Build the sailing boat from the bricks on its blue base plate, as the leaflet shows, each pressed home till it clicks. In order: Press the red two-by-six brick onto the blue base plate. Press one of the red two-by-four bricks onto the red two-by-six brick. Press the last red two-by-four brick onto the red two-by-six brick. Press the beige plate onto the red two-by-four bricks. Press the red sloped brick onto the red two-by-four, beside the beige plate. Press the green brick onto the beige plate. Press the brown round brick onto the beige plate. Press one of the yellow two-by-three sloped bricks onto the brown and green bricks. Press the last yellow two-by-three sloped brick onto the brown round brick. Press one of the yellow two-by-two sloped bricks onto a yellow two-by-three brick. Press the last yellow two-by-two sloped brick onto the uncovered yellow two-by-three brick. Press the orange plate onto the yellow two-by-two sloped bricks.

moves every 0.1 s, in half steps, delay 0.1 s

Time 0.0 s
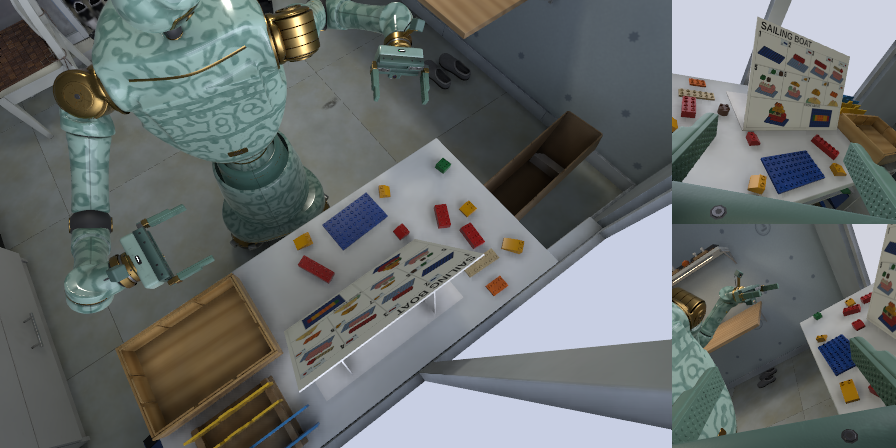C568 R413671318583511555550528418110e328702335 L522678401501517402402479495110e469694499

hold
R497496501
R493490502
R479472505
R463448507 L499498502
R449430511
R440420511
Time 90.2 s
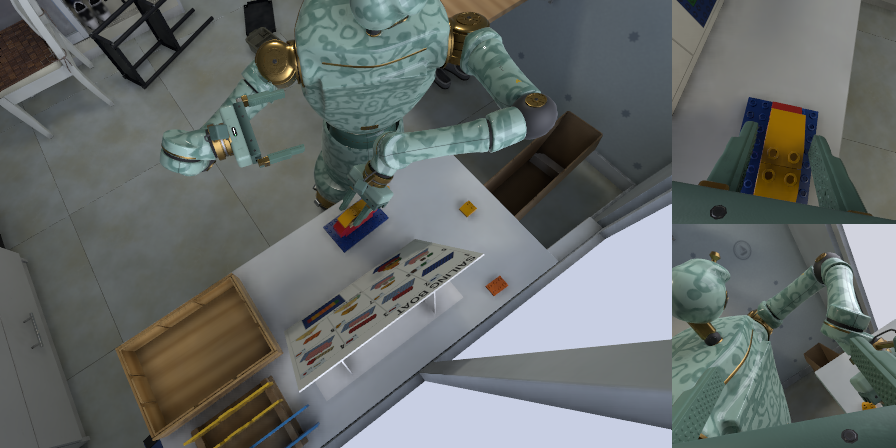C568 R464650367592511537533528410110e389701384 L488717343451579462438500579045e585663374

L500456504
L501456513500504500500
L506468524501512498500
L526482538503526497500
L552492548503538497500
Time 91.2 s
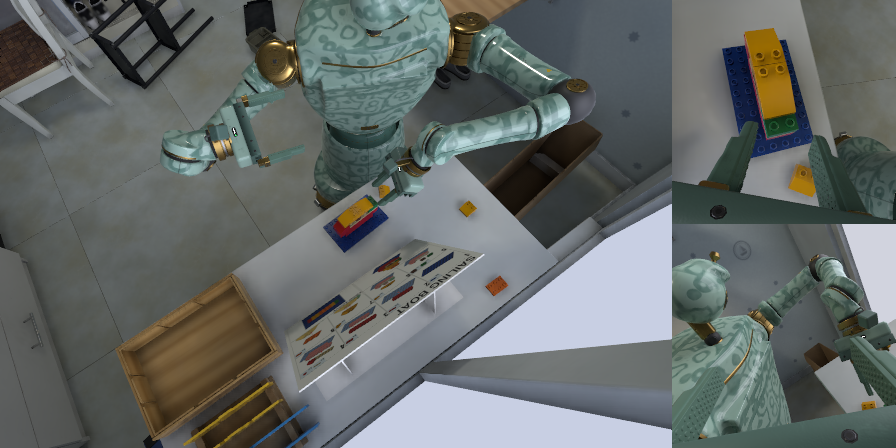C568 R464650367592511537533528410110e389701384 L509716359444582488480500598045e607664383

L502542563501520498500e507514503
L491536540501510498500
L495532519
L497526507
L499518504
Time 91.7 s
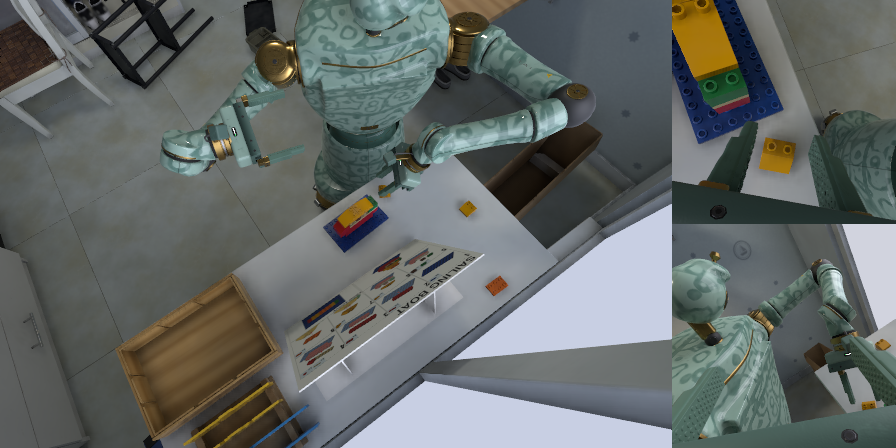C568 R464650367592511537533528410110e389701384 L510726369444583496493500600045e611669385

L499508502
hold
hold
L500514500
L500528500
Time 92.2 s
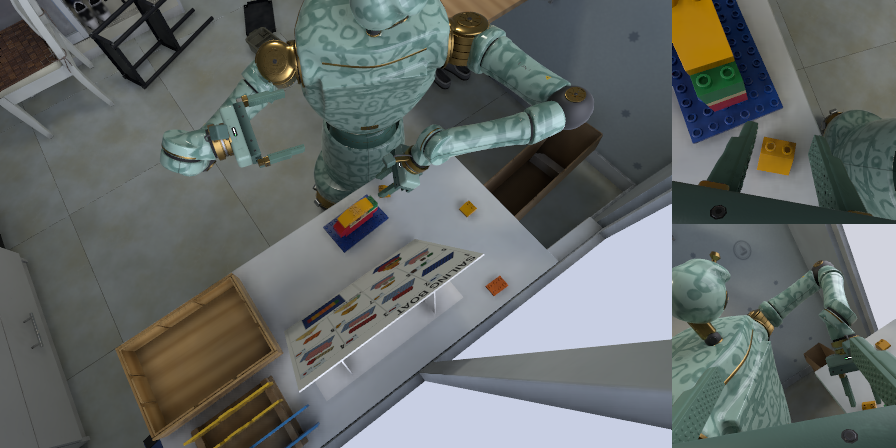C568 R464650367592511537533528410110e389701384 L509728370444583496493500600045e610671384

L500530500
L502524501
L501516503500498500500
L500508500
hold
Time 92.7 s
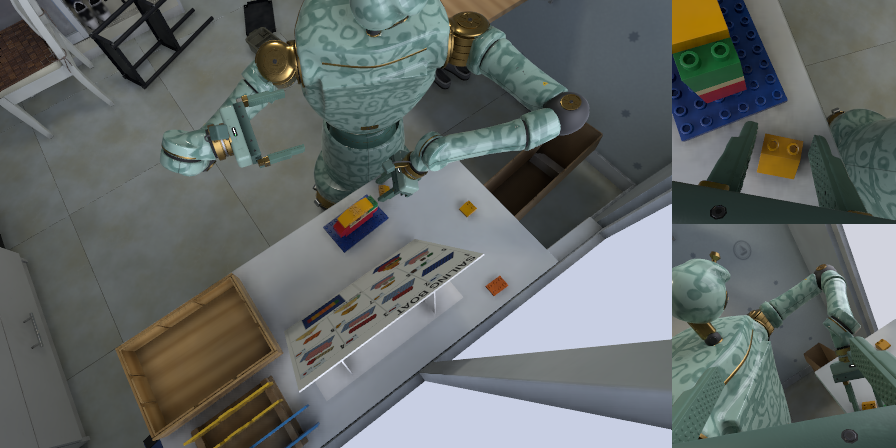C568 R464650367592511537533528410110e389701384 L510734369444583496492500600045e610675384

hold
L501500503500500500460
L501500503500500500460
L499500502500500500460
L500498500500500500490
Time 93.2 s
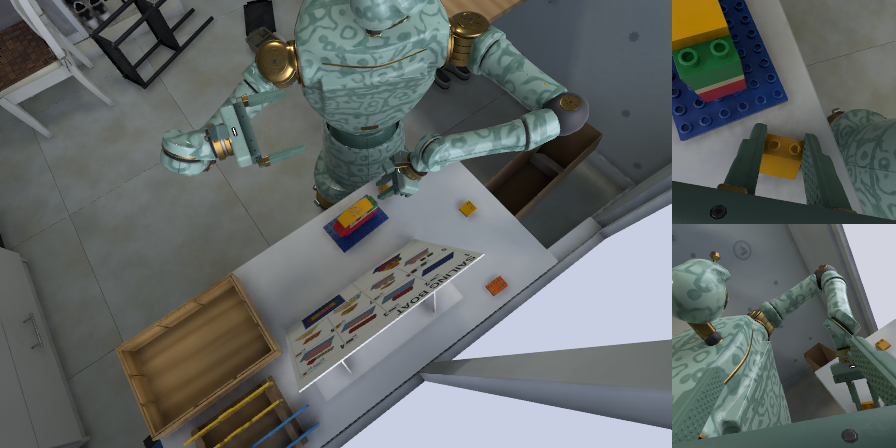C568 R464650367592511537533528410110e389701384 L509735369444583496492500600030e610675384

L500498500500500500490
L500498500500500500490
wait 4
L499474502
L500450500
L502446490500494500500
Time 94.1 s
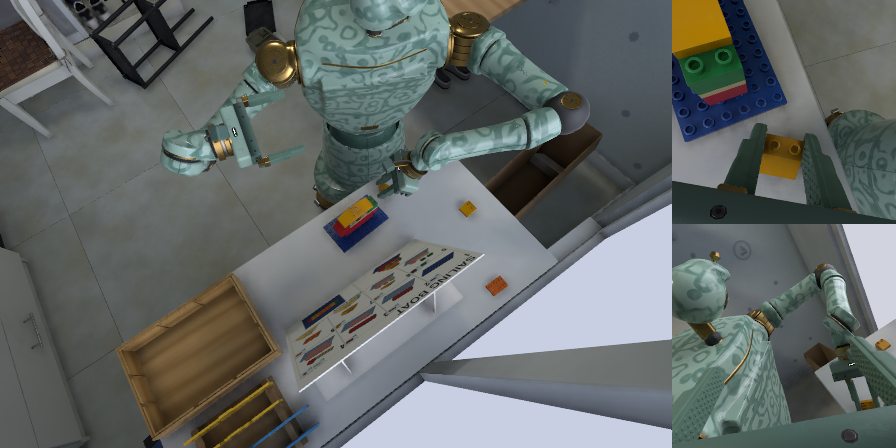C568 R464650367592511537533528410110e389701384 L509731369444583496492500600030e610674384

L503452475500484500500
L503436448500468500500e492456503
L495416423498452499500
L471410418498444499500
L447420426498442499500
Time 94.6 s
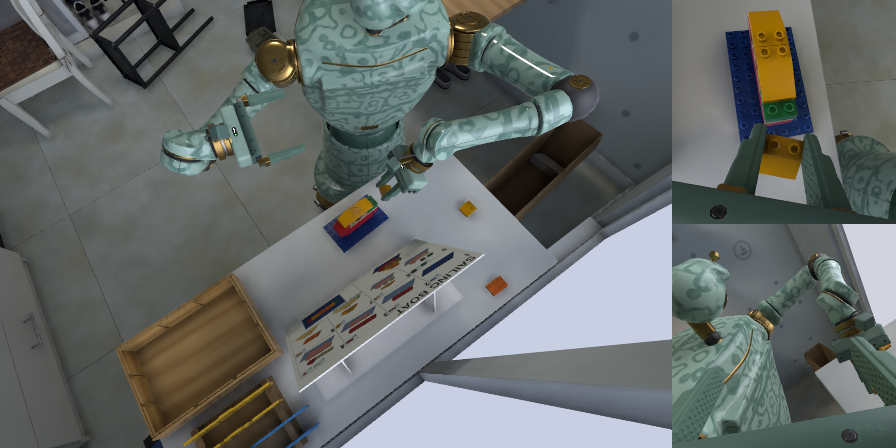C568 R464650367592511537533528410110e389701384 L510716359446583484471500596030e609663385

L430450448498452499500
L425482472497466501500
L447502488497480501500
L471508498
L489508500
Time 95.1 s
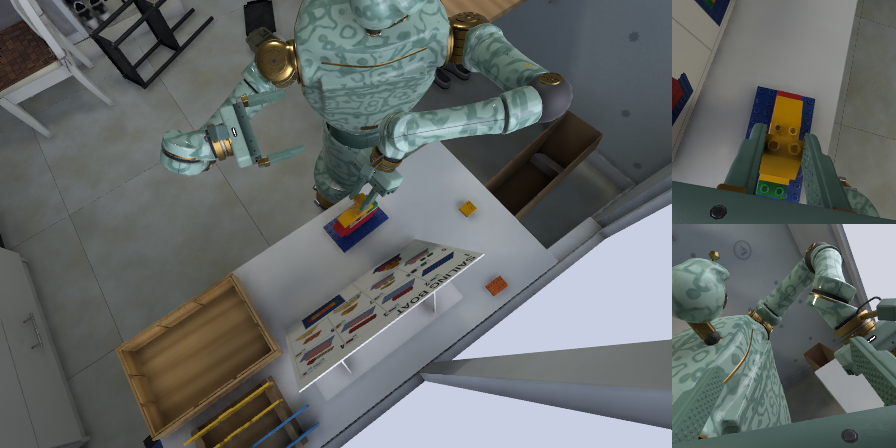C568 R464650367592511537533528410110e389701384 L494705347456583465438500578030e589654378

L497506501500500500500
L499504502
hold
hold
hold
L499506502
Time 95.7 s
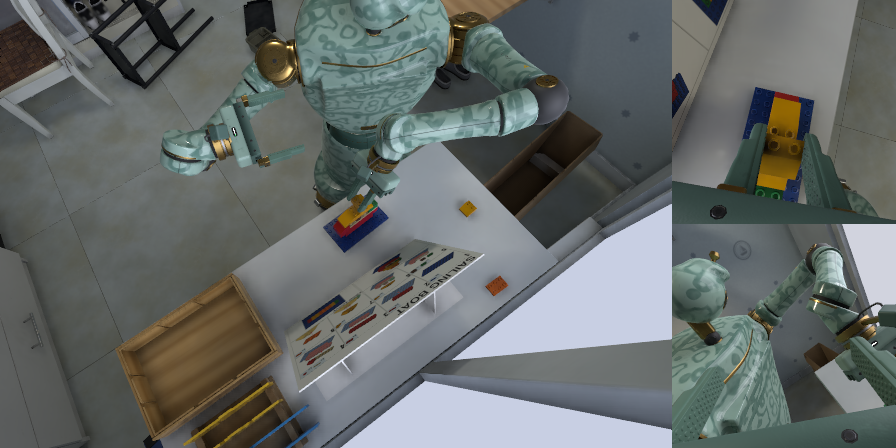C568 R464650367592511537533528410110e389701384 L493707347456583465437500578030e587654377

L499514502502502501500
L500518500
L502516501
L501512503
L499510502
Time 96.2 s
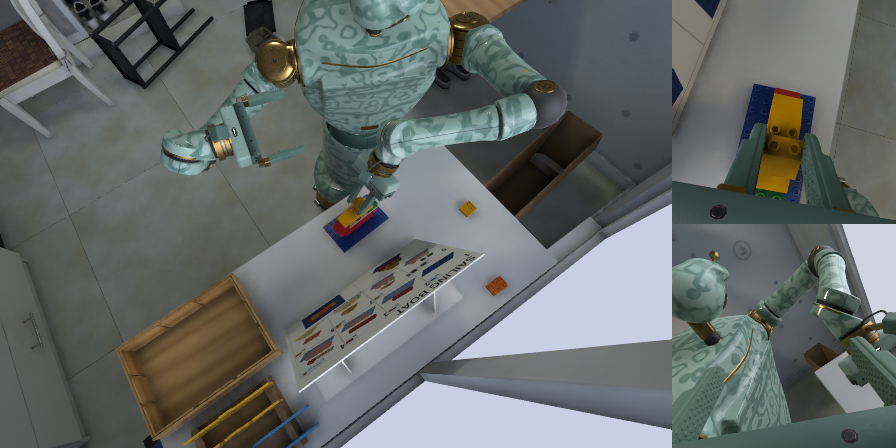C568 R464650367592511537533528410110e389701384 L492710347456583466438499578030e588657376

L500510500
L500512500
L501516498501500498500
L501516498503500497500
L503516499
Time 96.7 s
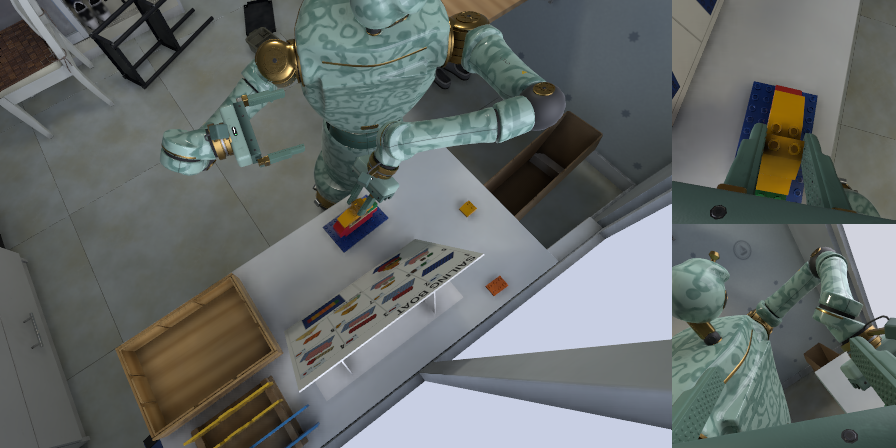C568 R464650368592511537533528410110e389701384 L492712347456583466438499578030e587658376

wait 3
L500508500501500498500
L500502500500500500515e497492501
L499500502
hold
L501496503
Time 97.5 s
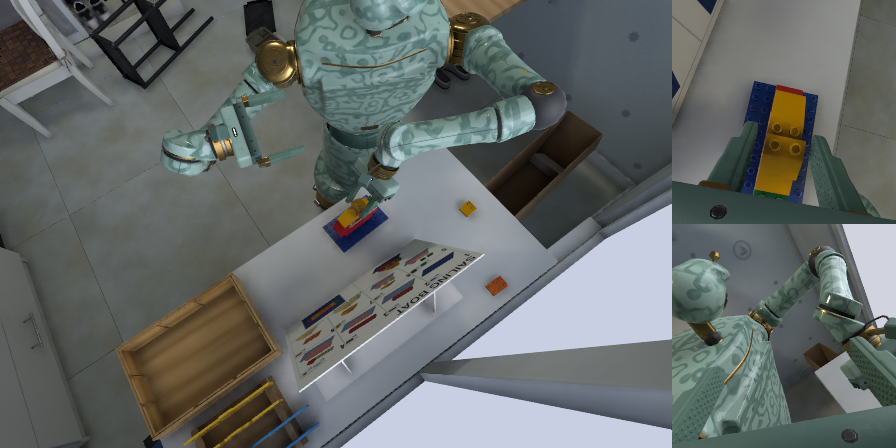C568 R464650367592511537533528410110e389702384 L492713347455583466438499578045e587657376

hold
hold
hold
hold
L499478502
L502458501
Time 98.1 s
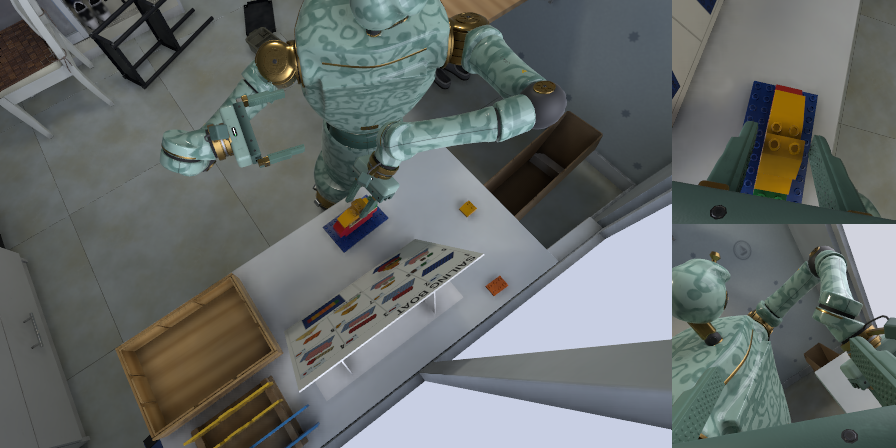C568 R464650367592511537533528410110e389701384 L492712347456583466438499578045e587657376

L512456502
L531468503
L562480506
L589490508
L607504511
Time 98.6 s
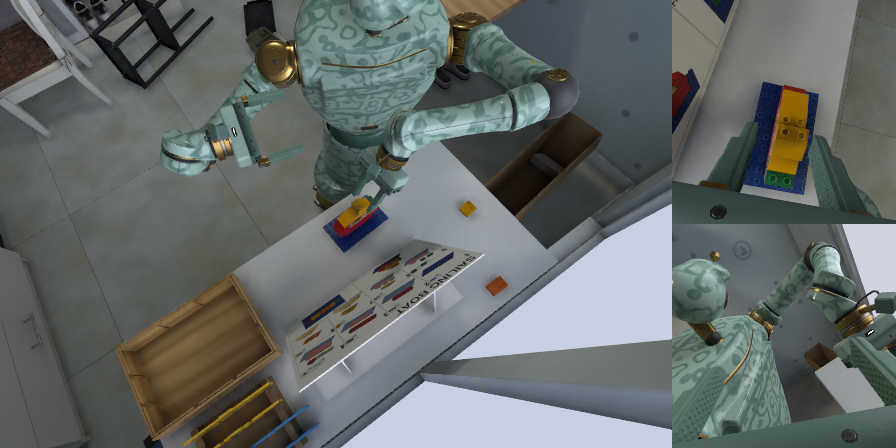C568 R464650367592511537533528410110e389701384 L497704347456583466438499579045e594653380

L615518512
L617534512
L617548512e596536575
L619558513501502498500
L619562513
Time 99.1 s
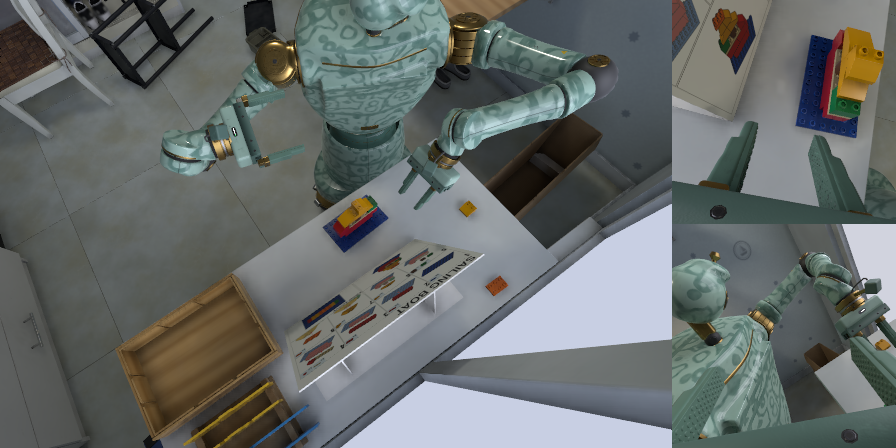C568 R464650367592511537533528410110e389701384 L529710350455583465438499579045e620660396

L617562512
L615554512
L606540513
L592528511
L562518506
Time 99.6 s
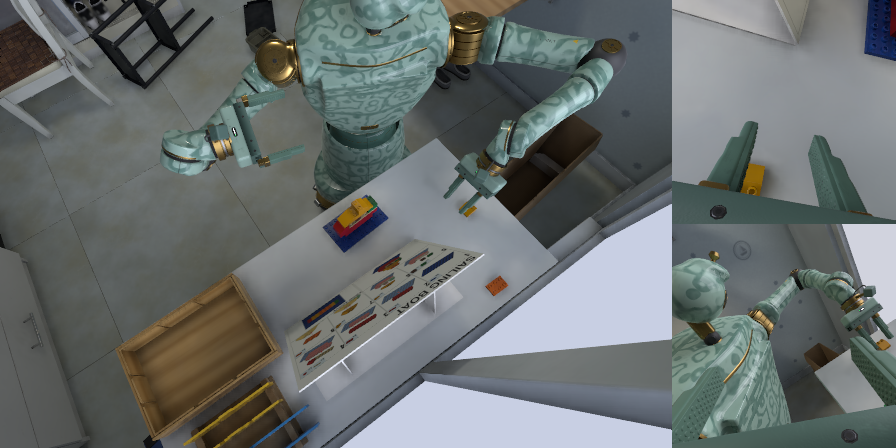C568 R464650367592511537533528410110e389701384 L560724353455583466439500579045e638672420

L533510504
L513506501
L502504501
L500502500
hold
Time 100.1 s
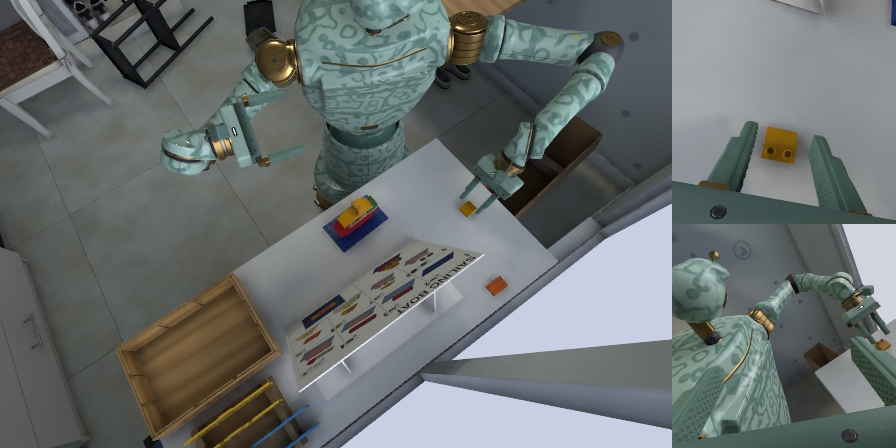C568 R464650367592511537533528410110e389701384 L569728353456583466439500579045e640674426

hold
hold
L499512502500502500500
L497526501
L499530502
L499526502
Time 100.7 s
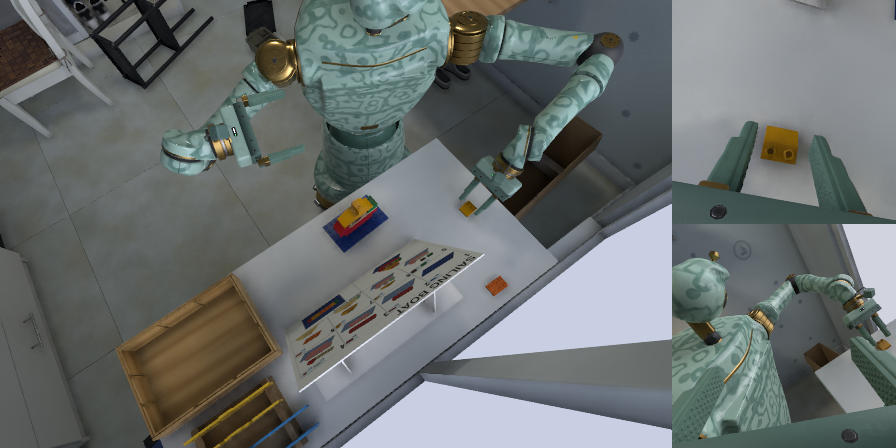C568 R464650367592511537533528410110e389701384 L569730353456583466439500580045e640675426

L500516500
L500508500
hold
L499500502
L499500502500500500460
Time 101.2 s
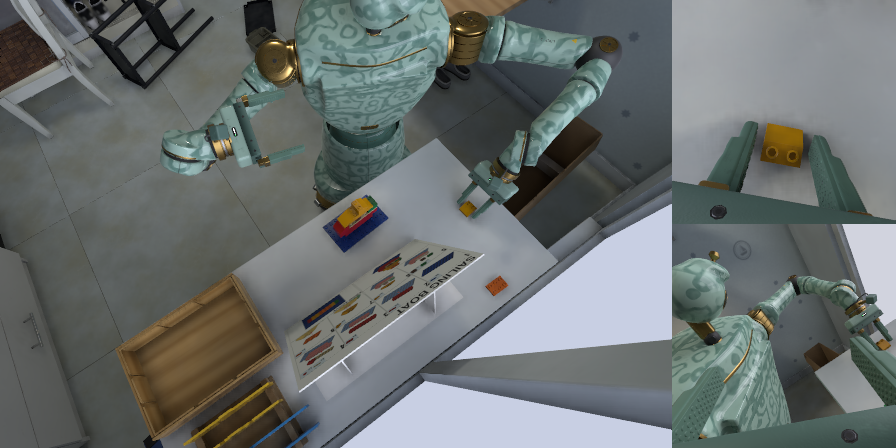C568 R464650367592511537533528410110e389701384 L569735353456583466439500579045e640677425

L499500502500500500460
L502498501500500500466
Le500492500
L500498500
hold
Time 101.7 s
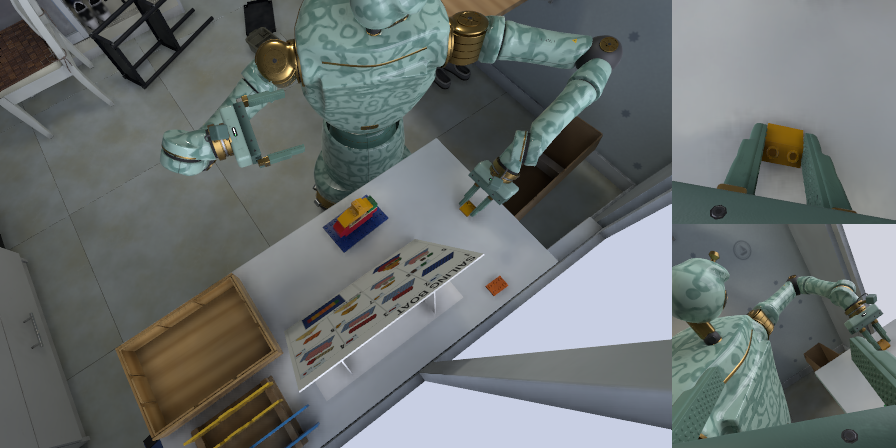C568 R464650367592511537533528410110e389701384 L569735353456583466439500579030e640676425

hold
hold
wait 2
L499474502
L497450501
L485448499
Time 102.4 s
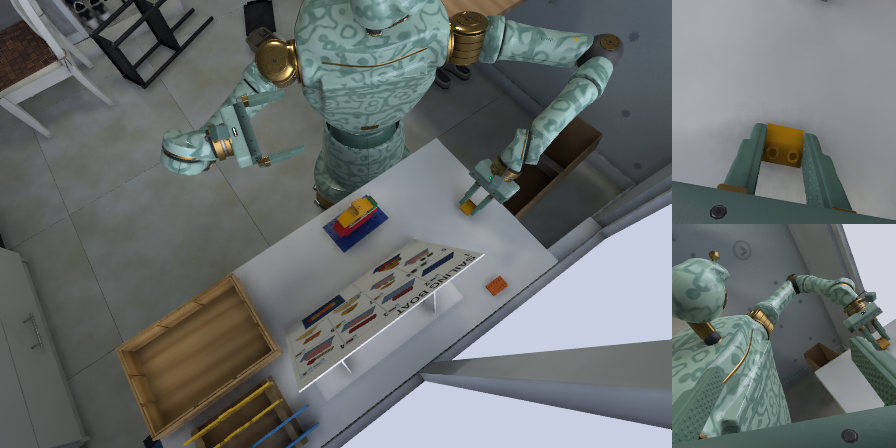C568 R464650367592511537533528410110e389701384 L569731353456583466439500579030e640675425

L467458496
L435462490
L406458488e465468423
L385448486498498499500e448456405
L377438485e436450403
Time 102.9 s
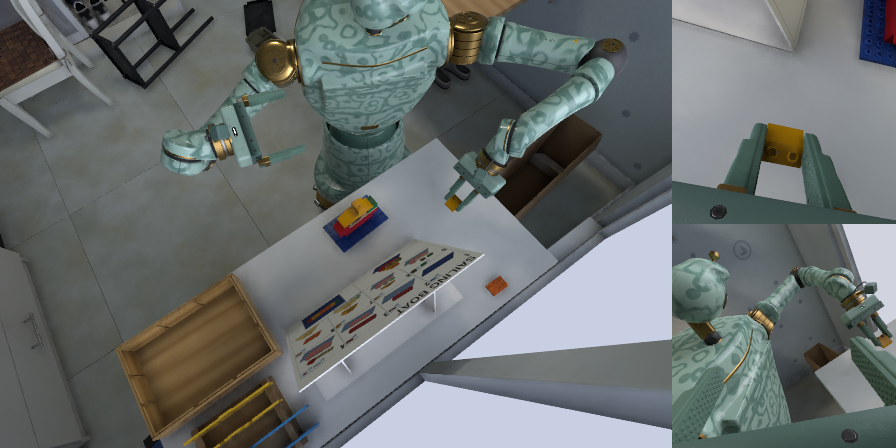C568 R464650367592511537533528410110e389701384 L553720351456583467439500579030e636670415

L375434485e424446407
L375432485
L375444485
L375460485499498502500
L375478485
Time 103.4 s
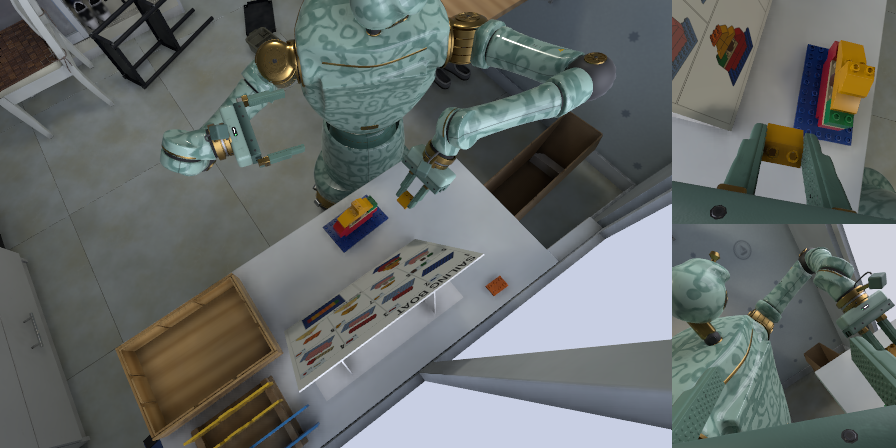C568 R464650367592511537533528410110e389701384 L519704347457583466438500579030e614656391

L377492485
L385498486e397486456
L402502486e407490469
L437504491e437500480
L467506496
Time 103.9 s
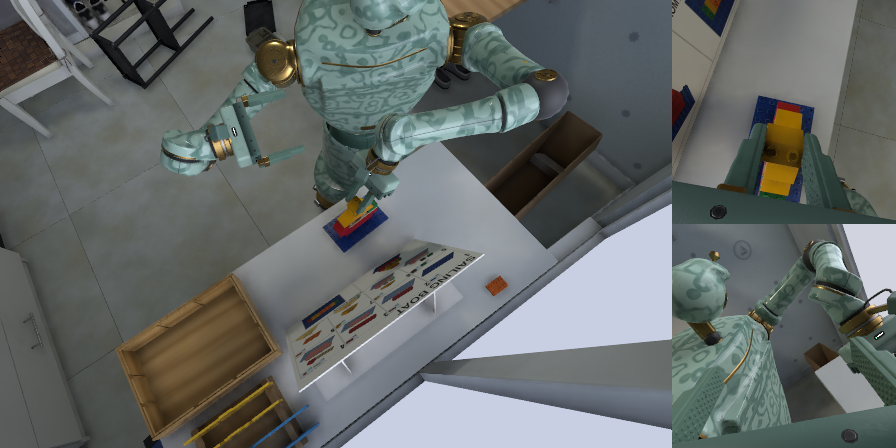C568 R464650367592511537533528410110e389701384 L490703344457583466438500578030e586651378

L490506498
L498504499
hold
hold
L502500501
hold
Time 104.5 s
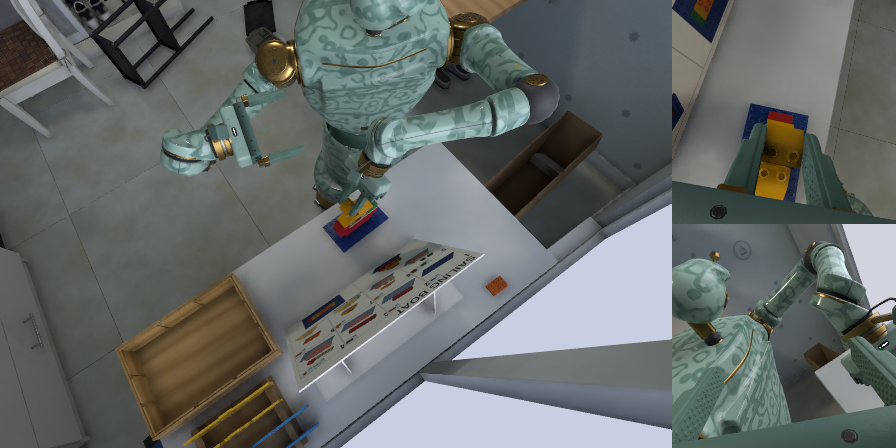C568 R464650367592511537533528410110e389701384 L487704343456583466438500578030e582652376

L500502500
L500514500
L502528501500498500500
L506530502
L507522505
L505516504
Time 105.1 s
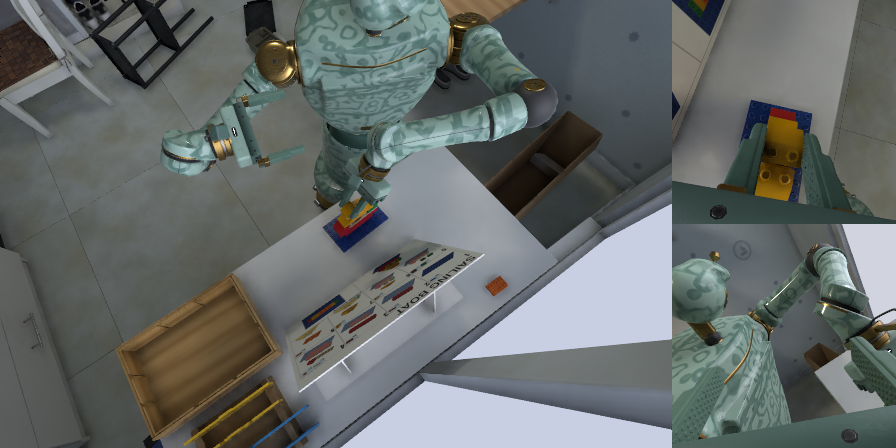C568 R464650367592511537533528410110e389701384 L488709343456583465437500578030e582655375

L501512503
L500512500
L500512500501500498500
L500514500
L501516498503500499500
